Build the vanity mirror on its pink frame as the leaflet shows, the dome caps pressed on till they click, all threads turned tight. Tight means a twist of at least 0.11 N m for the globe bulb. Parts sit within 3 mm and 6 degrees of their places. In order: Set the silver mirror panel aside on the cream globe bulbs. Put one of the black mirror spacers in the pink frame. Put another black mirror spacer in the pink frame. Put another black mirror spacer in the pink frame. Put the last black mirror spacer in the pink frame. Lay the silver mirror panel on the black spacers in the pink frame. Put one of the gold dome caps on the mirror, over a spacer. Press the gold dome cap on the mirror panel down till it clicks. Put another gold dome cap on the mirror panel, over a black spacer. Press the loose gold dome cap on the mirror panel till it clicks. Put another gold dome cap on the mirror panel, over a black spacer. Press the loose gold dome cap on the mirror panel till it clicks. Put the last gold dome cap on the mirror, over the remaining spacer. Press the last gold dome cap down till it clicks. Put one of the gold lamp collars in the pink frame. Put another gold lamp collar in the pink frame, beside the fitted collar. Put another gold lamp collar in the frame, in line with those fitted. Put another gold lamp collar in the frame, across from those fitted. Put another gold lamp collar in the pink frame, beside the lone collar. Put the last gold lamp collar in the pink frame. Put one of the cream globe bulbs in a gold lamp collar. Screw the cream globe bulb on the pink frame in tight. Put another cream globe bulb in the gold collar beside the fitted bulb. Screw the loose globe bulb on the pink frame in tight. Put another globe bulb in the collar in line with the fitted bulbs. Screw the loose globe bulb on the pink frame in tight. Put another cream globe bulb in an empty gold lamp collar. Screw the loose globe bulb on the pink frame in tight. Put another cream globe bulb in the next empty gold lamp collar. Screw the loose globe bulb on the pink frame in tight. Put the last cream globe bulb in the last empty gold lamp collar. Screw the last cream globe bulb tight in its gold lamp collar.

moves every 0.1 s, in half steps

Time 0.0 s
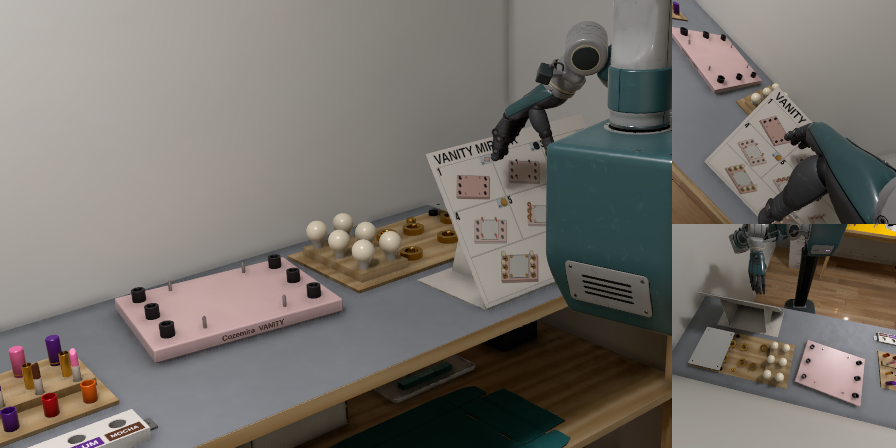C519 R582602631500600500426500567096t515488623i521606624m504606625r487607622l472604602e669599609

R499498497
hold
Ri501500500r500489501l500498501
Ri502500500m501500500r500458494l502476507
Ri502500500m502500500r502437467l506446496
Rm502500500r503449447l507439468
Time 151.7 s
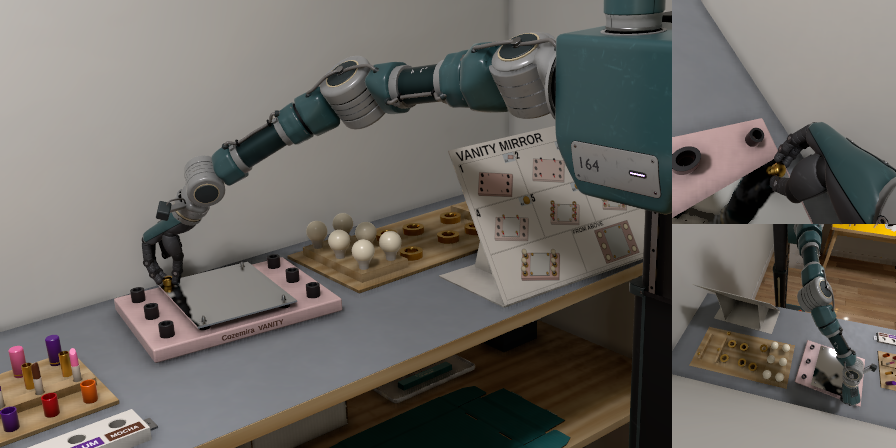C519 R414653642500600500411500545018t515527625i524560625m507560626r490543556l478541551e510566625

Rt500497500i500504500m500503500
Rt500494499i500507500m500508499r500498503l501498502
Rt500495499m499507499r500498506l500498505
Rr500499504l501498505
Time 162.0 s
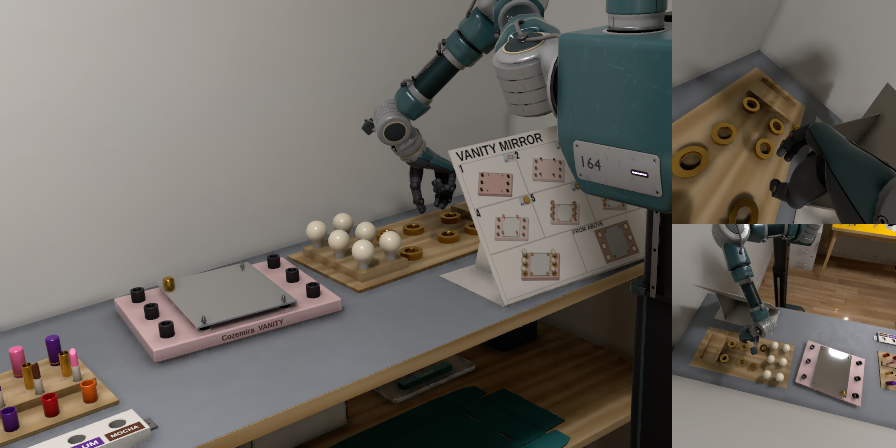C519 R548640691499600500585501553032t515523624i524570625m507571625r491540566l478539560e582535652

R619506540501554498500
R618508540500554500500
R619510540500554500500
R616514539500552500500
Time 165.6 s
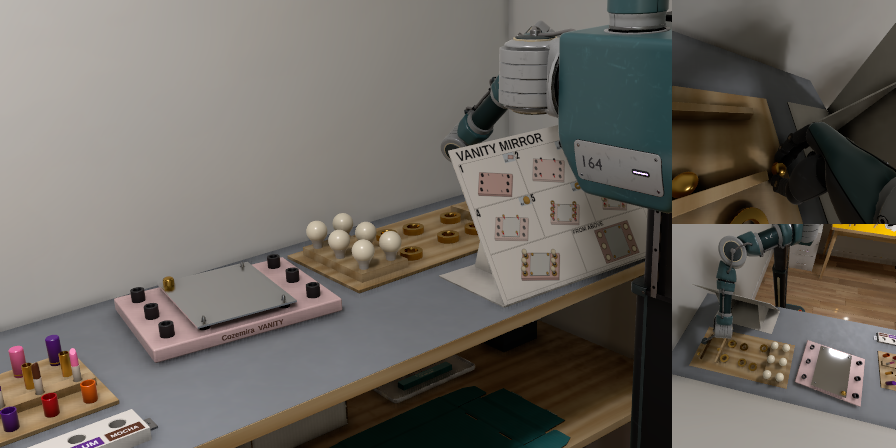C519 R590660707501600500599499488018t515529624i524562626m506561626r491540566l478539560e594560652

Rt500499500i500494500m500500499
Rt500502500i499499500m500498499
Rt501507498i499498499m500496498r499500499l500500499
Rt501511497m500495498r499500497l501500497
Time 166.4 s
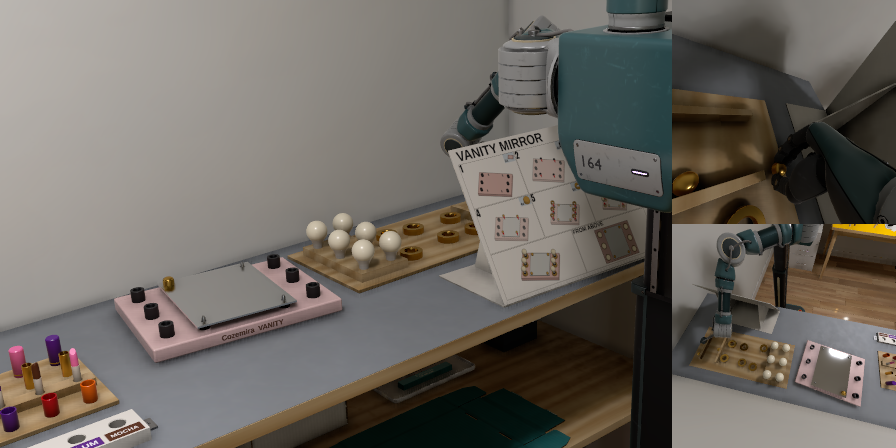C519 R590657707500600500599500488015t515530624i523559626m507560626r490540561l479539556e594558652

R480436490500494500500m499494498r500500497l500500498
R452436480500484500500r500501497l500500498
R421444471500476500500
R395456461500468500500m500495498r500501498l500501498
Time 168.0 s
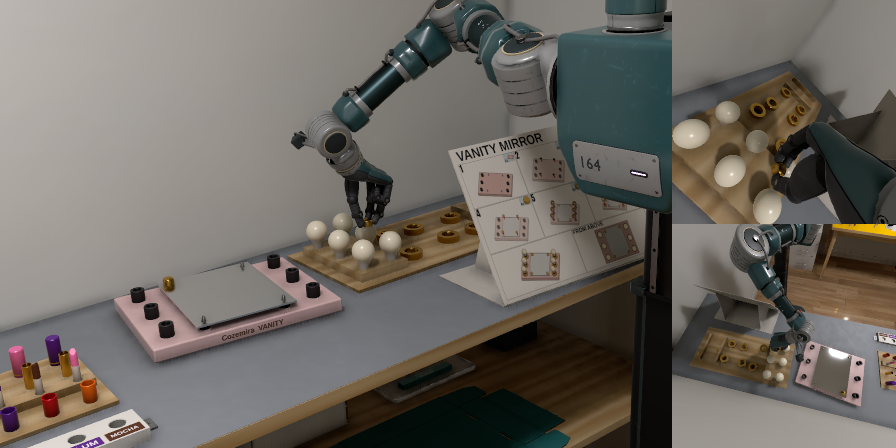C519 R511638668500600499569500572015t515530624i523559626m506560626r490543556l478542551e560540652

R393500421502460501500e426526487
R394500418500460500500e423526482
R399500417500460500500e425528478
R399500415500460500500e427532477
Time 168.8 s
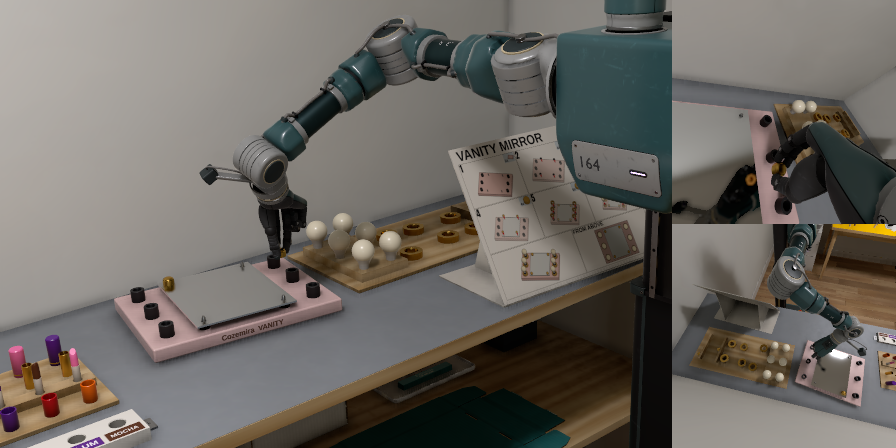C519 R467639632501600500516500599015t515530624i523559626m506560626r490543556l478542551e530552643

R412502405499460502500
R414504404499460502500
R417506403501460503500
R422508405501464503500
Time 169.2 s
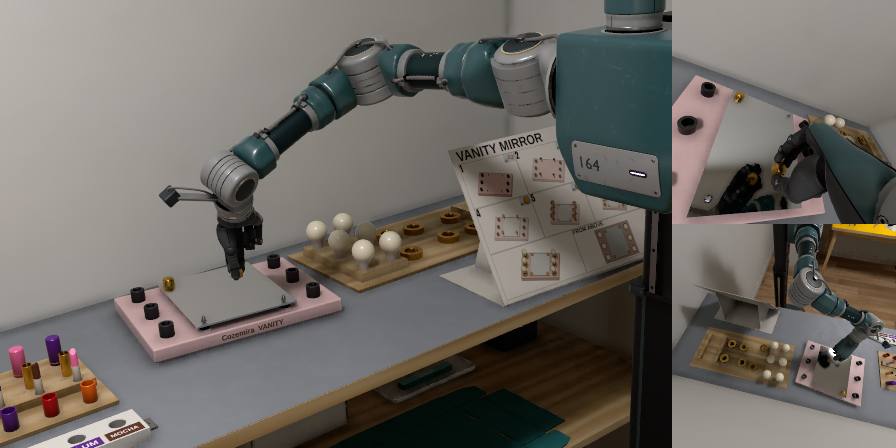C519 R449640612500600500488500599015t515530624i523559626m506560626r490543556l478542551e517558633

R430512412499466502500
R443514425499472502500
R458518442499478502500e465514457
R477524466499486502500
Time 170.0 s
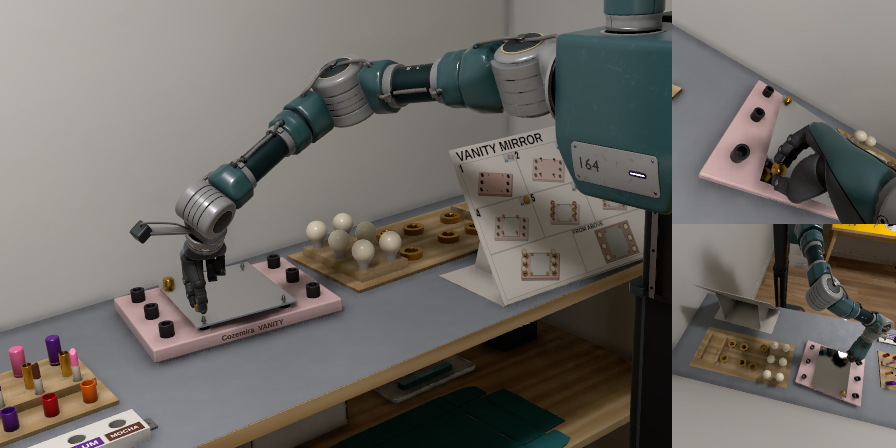C519 R437647598500600500468500595014t514530625i524559625m506560626r490543556l478542551e506564620

hold
hold
R504498500
R506498502
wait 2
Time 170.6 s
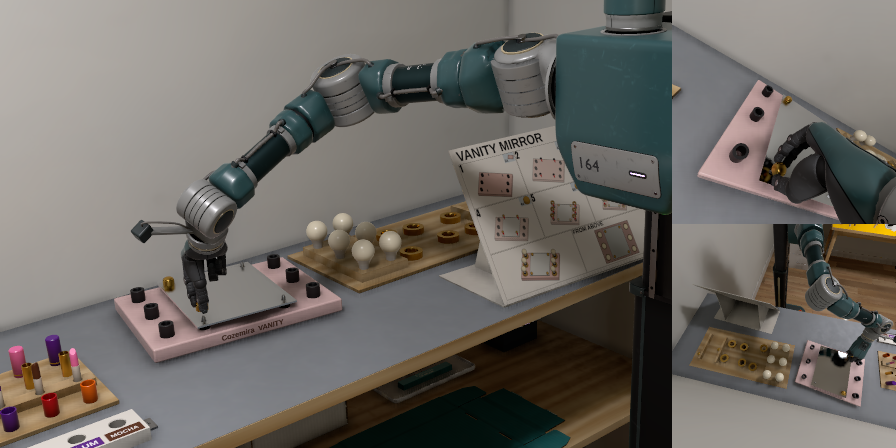C519 R437647598500600499468500595014t514530625i524559625m506560626r490543556l478542551e506564620

R504498500
hold
hold
R504506501
R504516501t501509498
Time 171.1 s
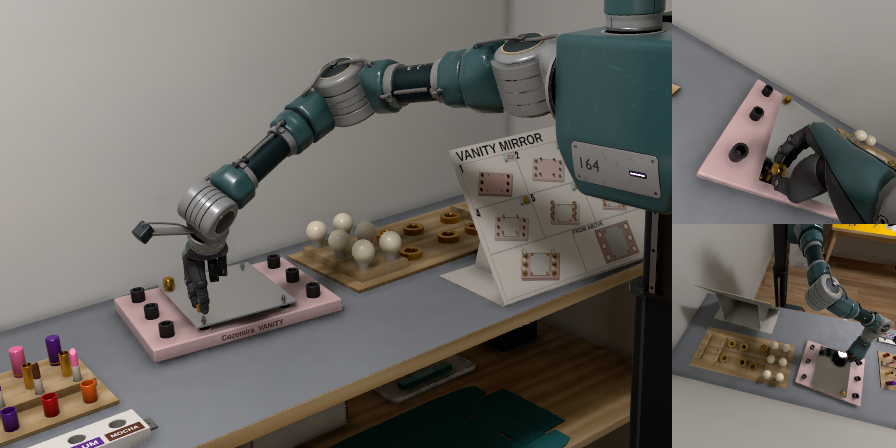C519 R438648598500600499469500595014t514530625i524559625m506560626r490543556l478542551e506564621

R504522501
R502520501
R503516499
R503510499
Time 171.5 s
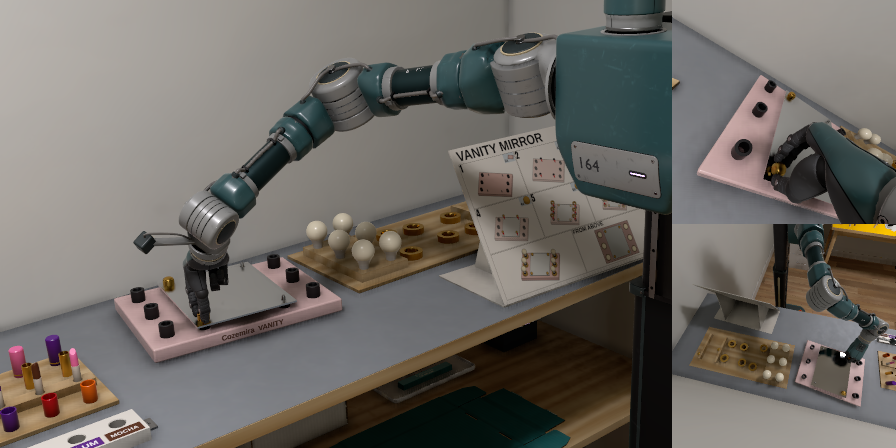C519 R438652598500600499468501595015t514530625i524559625m506560626r490543556l478542551e505565619

hold
hold
hold
Rt500505499i500499500m500497499
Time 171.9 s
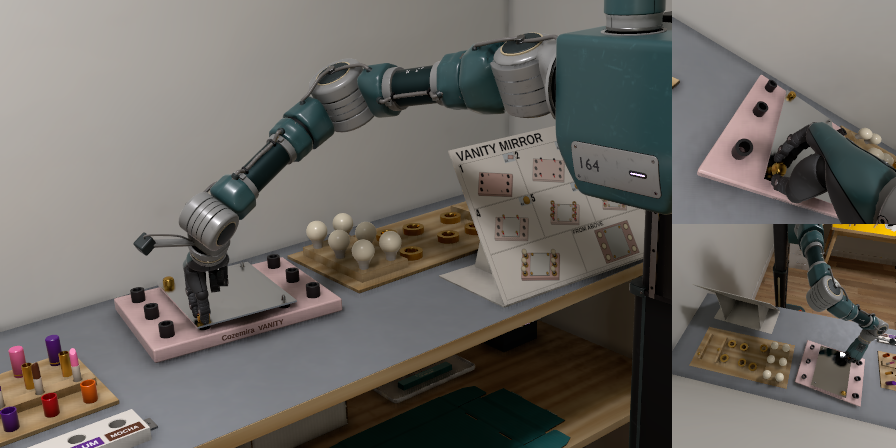C519 R438653598500600499468501595014t515530625i524559625m506560626r490543556l478542551e505566619

Rt499500500i500500501m500499500
Rt500499500i500501500m500501500
Rt500498500i500502500m500502500
Rt500498500i500503500m500503500
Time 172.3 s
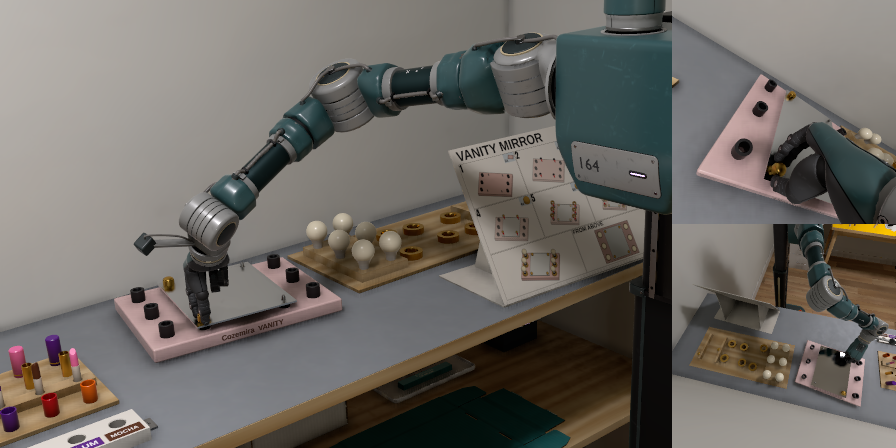C519 R438653598500600499469500595018t515528625i524561626m506561626r490543556l478542551e505566619

Rt500498500i500503500m500503500
Rt500496500i500507500m500507500r500500503l501498502
Rt500498499i500506499r500499504l500499503
Rl501498505
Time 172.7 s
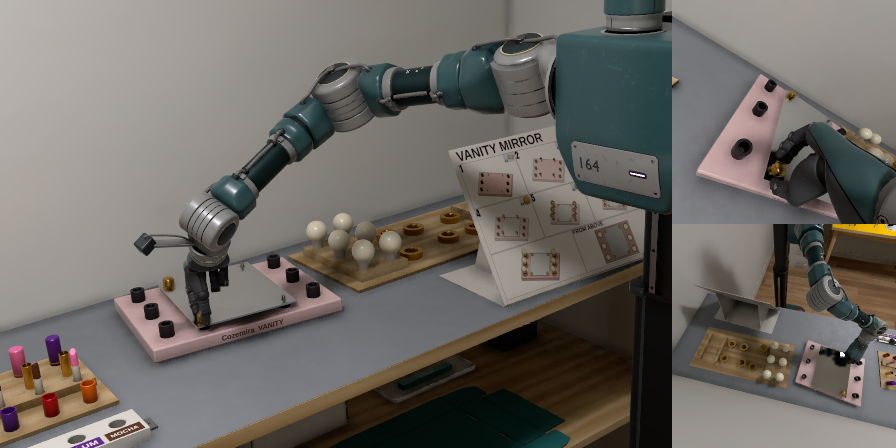C519 R438653598500600499469500595028t515525624i524567625m506568626r490542559l478541553e505566619

Rt500501500m500501500r500498506
hold
Rr500499505l500500502
R503490499r500500502
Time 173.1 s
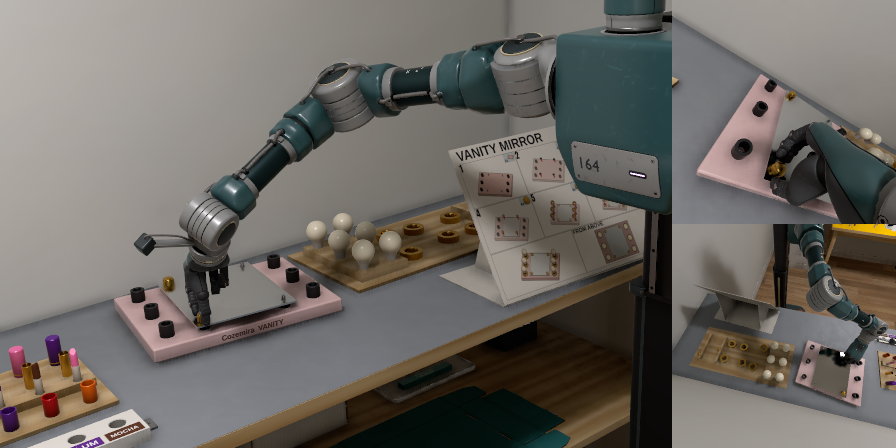C519 R438653598500600499469500595028t515525625i524568625m506568626r490540565l478540557e505566619

R503480499r500500502l500500502
R501474503
R500476506
R500484506l500500501
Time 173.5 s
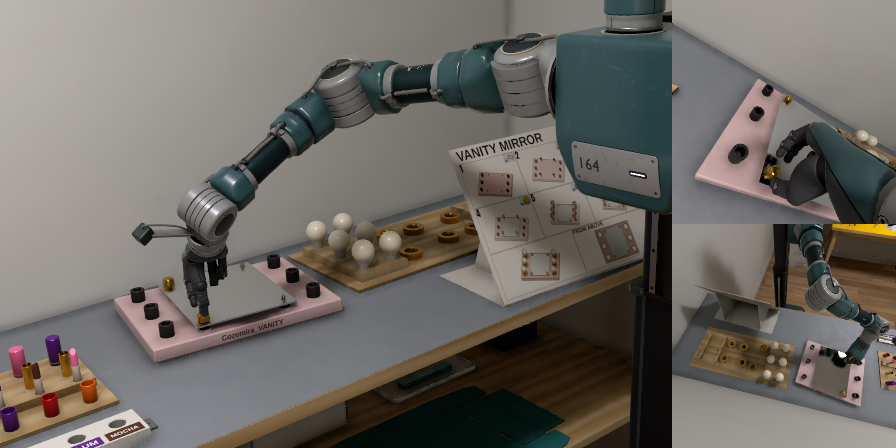C519 R437648599500600499469500595028t515525625i524568625m506568626r490540566l478539559e506564620

hold
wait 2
Rt500506500i500496501m500494500
hold
Rt500506500i499495500m500494499
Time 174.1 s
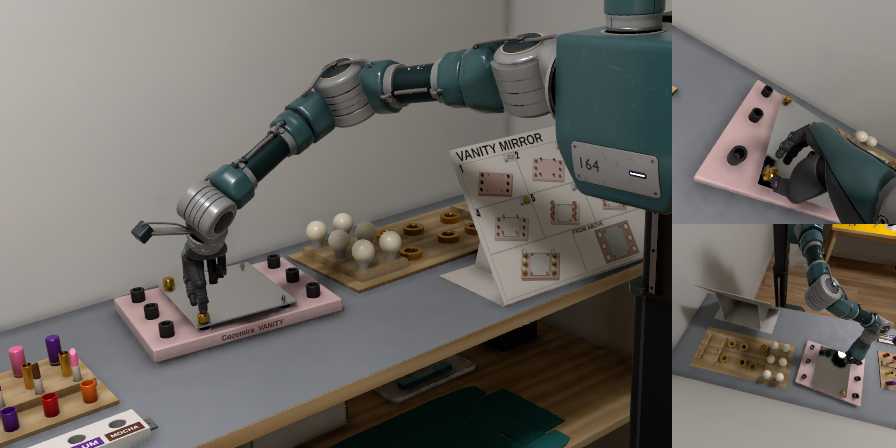C519 R437648599500600499469500595020t515529625i524565626m506564626r490540566l478539559e506564621

Rt500505499i499493499m500494499
Rt500505500i500493500m500494500
Rt500505500i500495500m500495500
Ri500495500m500495500
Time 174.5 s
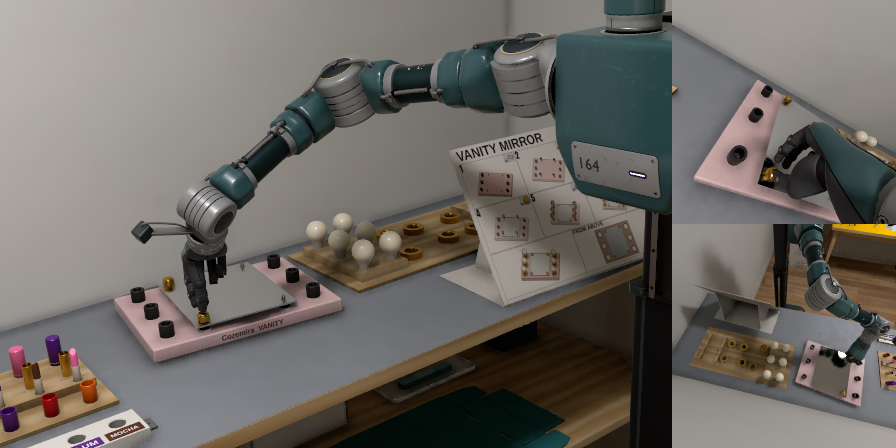C519 R437648599500600499469500595009t515535624i524559626m506558626r490540566l478539559e506564621

Rt500505500i500494500m500495500
Rt500505500i500494500m500495500
Rt500505500i500495500m500496500
R503510499t500503499i499497499m500498499
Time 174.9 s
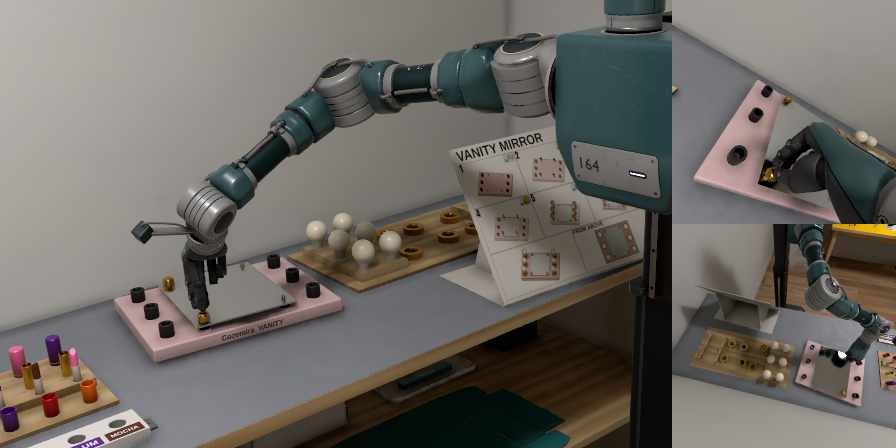C519 R437648599500600499468500595000t515540625i524552626m506552626r490540566l478539559e506564621

R503532499t501508497i499495498m500496498r500500498l501500499
R503540499t501511496i499494497m499494497r500500497l501500497
R506536502t502512496i499494498
Rr500500497
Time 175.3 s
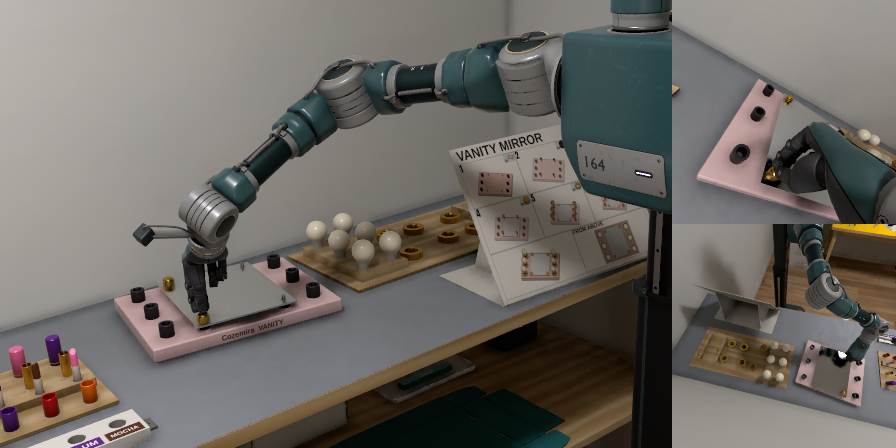C519 R437649599498600499469501595000t514543624i524549625m506552625r490540564l479540557e506565619

Rm500493497r500500497l500500498
Rl501500498
R503532503i498496498r500500498l500500498
R503518503t501504498i500501499m500499498r499500500l501500500
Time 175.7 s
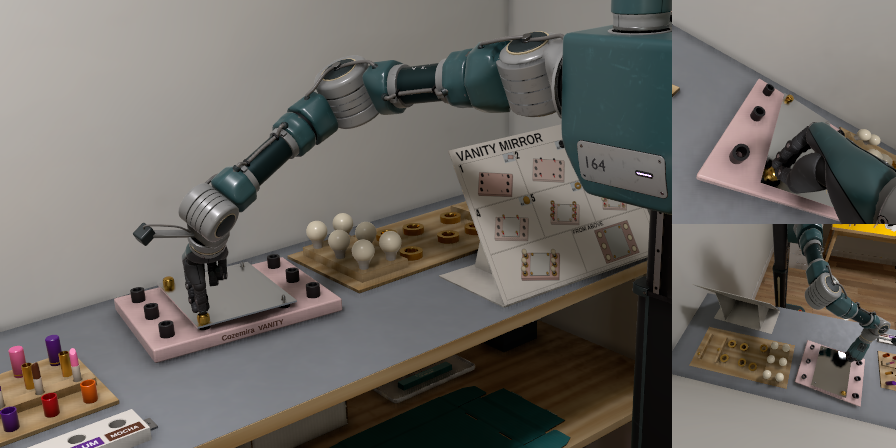C519 R437649599498600498469501595000t515543624i524549625m506552625r491540561l479540555e506565620

R503502503t501492500i502511501m500509500r500500502l500500503
R504496501503500497500t500483501i502517501m500515500
R504490500t500482501i500516500m500516501r500500502l500500503
R507490492t500483501i499510500r500500502
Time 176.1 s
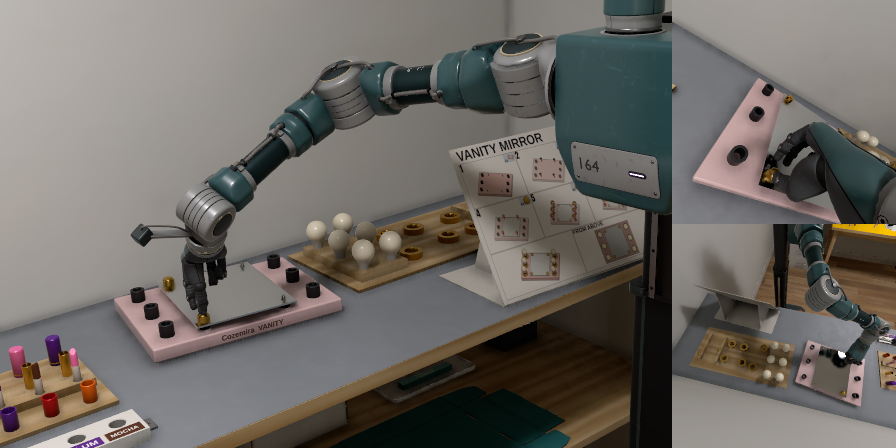C519 R437649600501600499469501595014t515533624i525562626m507562625r491540563l479539557e506565620

R506490489t500494500l500500502
R507498494t500499500i499502500r500500502
R504504495t500502500
R503512499
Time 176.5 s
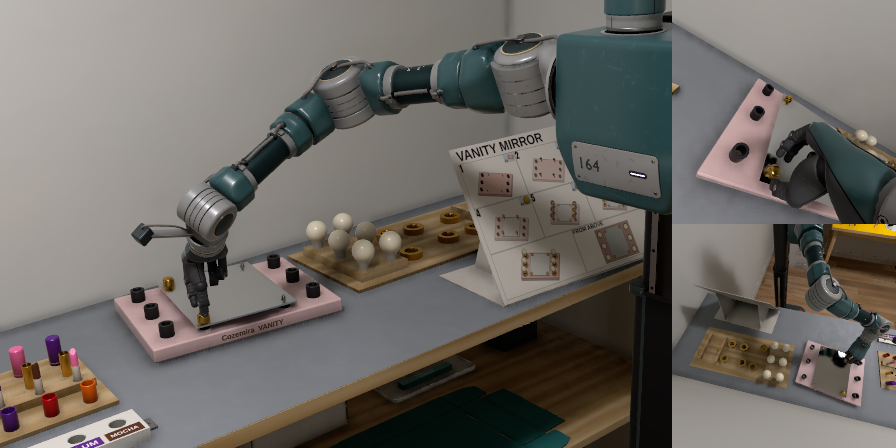C519 R438649598500600500469500595030t515523624i524568625m506569625r490540565l479539559e506565620

R503516499
R504518500
R503516499
hold
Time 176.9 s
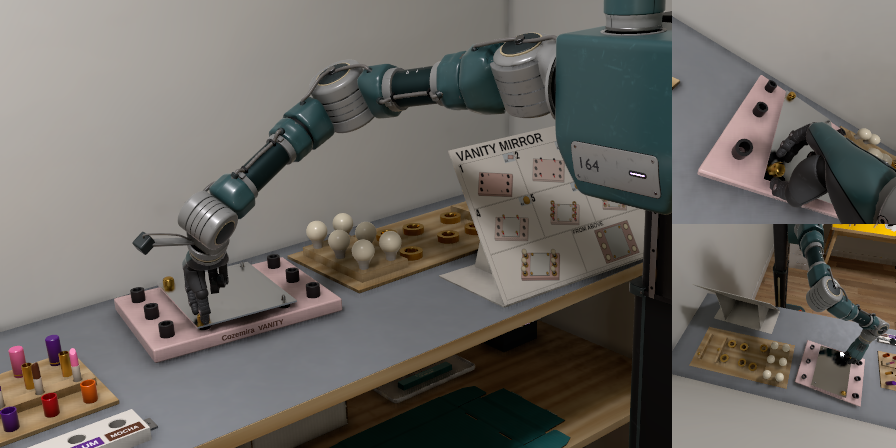C519 R438652598500600500468501595029t515525624i524569625m506569625r490540566l479539559e505566619

R503502499
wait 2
Rt500503500i500498500m500497500
Rt500505500i500495500m500495500
Rm500495500
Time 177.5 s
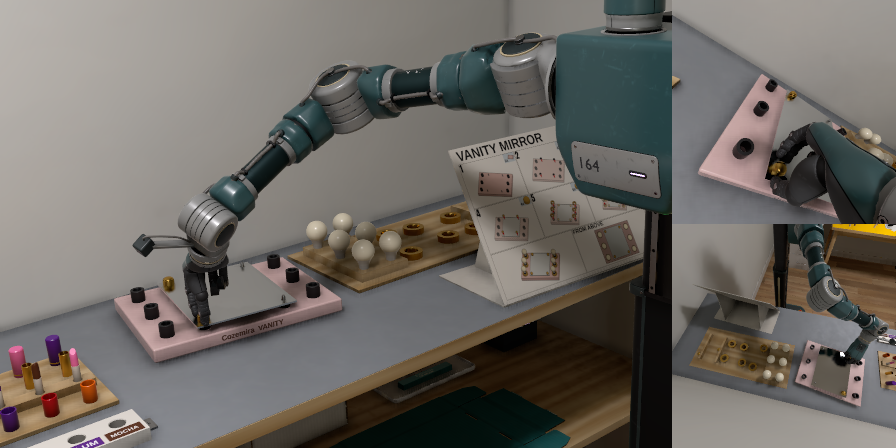C519 R438653598500600500468500595025t515527624i524567625m506566625r490540566l479539559e505566619

Rt500504500i500495500m500495500
Rt500504500i500495500m500495500
Rt500499500i500495500m500495500
Ri500495500m500499500
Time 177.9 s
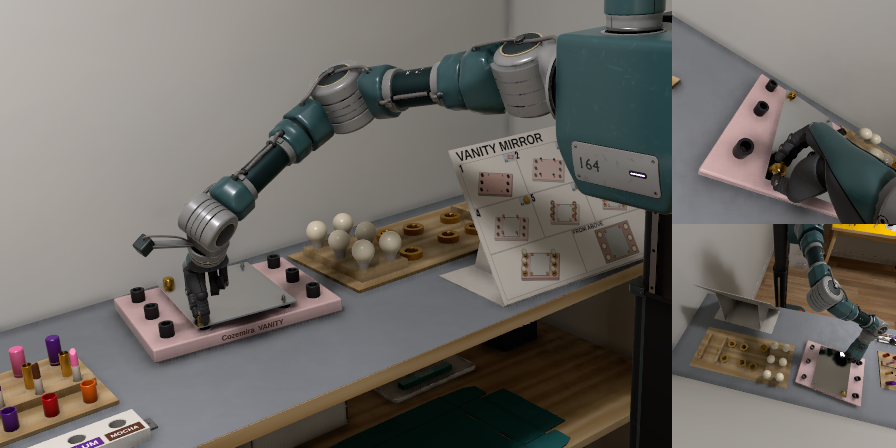C519 R438653598500600500468500595017t515530625i524562625m506562626r490540566l479539559e505566619

Ri500495500
Rt500505499i500499499m500498499l500500499
Rr500501498l500500498
hold
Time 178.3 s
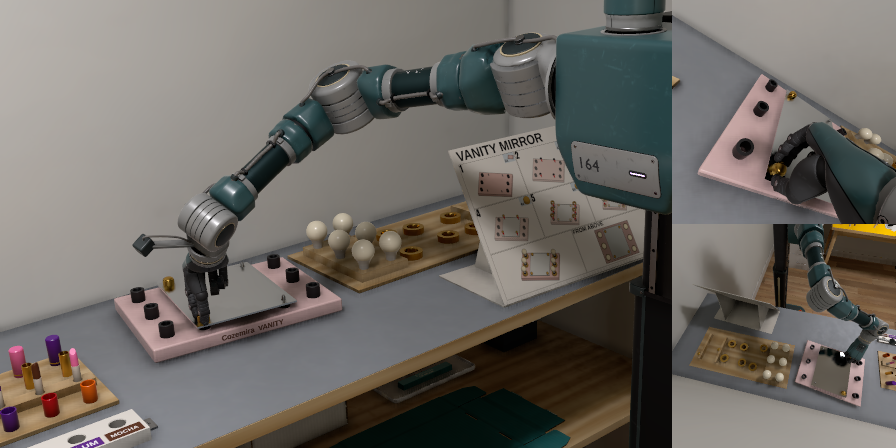C519 R438653598500600500469500595016t515529624i524560625m507561626r490540564l479540558e505566619

R504496500
Rr500500499l500500499
R504494501i499498500
R504492501
hold
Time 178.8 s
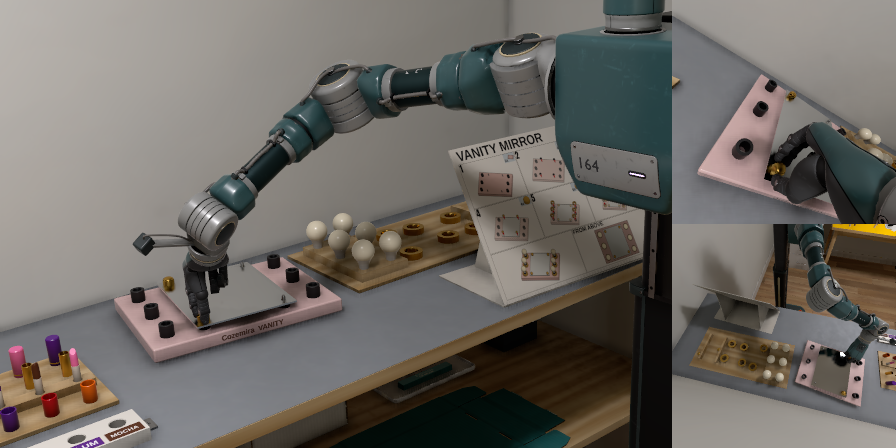C519 R438652598500600500468501595016t515530624i524560626m507561626r491541563l478540557e505566619

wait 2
R503498499
hold
Rt500501500i500499500m500499500
Rt501500500i500501500m500501500
Rt500499500
Rt500498500i500502500m500502500
Rt500497500i500503500m500503500
